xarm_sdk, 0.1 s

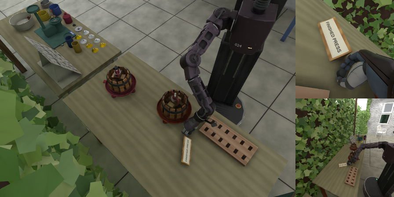R 596 -121 13, 0 0 -100, 76 -65 -1, 24, tips 13 23 103, 20 59 105, 5 59 104, -8 34 55, -18 33 49. Base. Camera 1086 -84 1082, -47 -28 -83, -42 90 -7
arm.set_servo_cartesian([595.7, -121.4, 13.3, -179.7, -0.1, 49.6])
arm.set_gripper_position(253)
arm.move_thumb(12.8, 22.5, 103.1)
arm.move_index(19.7, 59.1, 104.6)
arm.move_middle(5.2, 59.2, 104.2)
arm.move_ring(-8.1, 33.8, 54.7)
arm.move_little(-18.1, 32.8, 49.2)
base.move(0.0, 0.0, 0.0)

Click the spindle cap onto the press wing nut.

arm.set_servo_cartesian([595.9, -121.8, 12.7, -180.0, -0.2, 49.6])
arm.set_gripper_position(199)
arm.move_thumb(12.8, 24.3, 103.1)
arm.move_index(19.7, 58.0, 104.6)
arm.move_middle(5.2, 57.8, 104.2)
arm.move_ring(-8.8, 33.9, 55.5)
arm.move_little(-17.9, 32.8, 49.5)
base.move(-0.1, 0.1, 0.0)
